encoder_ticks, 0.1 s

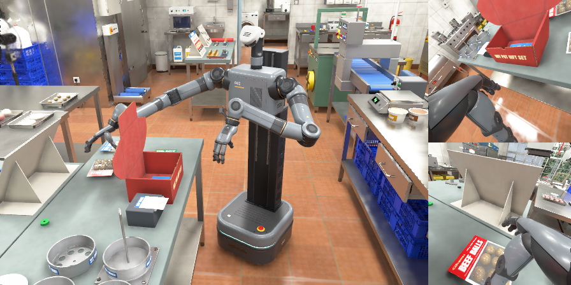R joints 44 55 -36 66 40 -54 78, 761 -463 93, 33 27 -91, 64 -77 0, 96, tips 17 -31 113, 31 122 112, 6 124 114, -20 123 110. L joints 40 47 -42 129 43 -100 66, 502 94 130, -17 -1 -99, -98 4 17, 96, tips 17 13 122, 29 -106 123, 6 -107 125, -18 -107 121. Torso joints 597. Base. Camera 1661 886 852, -73 -53 -43, -58 81 -2
2554,2672,1642,2793,2508,1436,2932,96,17,-31,113,31,122,112,6,124,114,-20,123,110,2508,2585,1574,3521,2536,916,2797,96,17,13,122,29,-106,123,6,-107,125,-18,-107,121,597,0,0,2048

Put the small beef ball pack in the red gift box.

2542,2641,1631,2749,2486,1482,2936,96,17,-31,113,31,122,112,6,124,114,-19,123,111,2507,2585,1574,3521,2536,916,2797,96,17,13,122,29,-106,123,6,-107,125,-18,-107,121,597,0,0,2048
